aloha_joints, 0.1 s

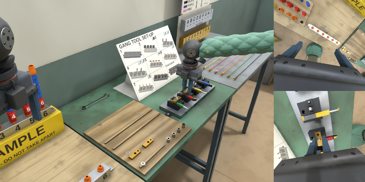R joints 50 101 -60 108 -87 78 116, 523 -749 936, 0 0 -100, -95 31 0, 18. L joints 107 28 -88 98 -74 98 -109, 744 6 1207, 0 0 -100, 0 -100 0, 110. Torso joints 642. Camera 350 268 1559, 33 -78 -53, -92 -40 0
[1.874, 0.494, -1.532, 1.710, -1.284, 1.708, -1.898, 1.00, 0.866, 1.765, -1.055, 1.885, -1.513, 1.358, 2.031, 0.16, 0.642]

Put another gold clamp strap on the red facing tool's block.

[1.874, 0.494, -1.532, 1.711, -1.284, 1.708, -1.898, 1.00, 0.861, 1.765, -1.061, 1.887, -1.516, 1.347, 2.033, 0.12, 0.642]
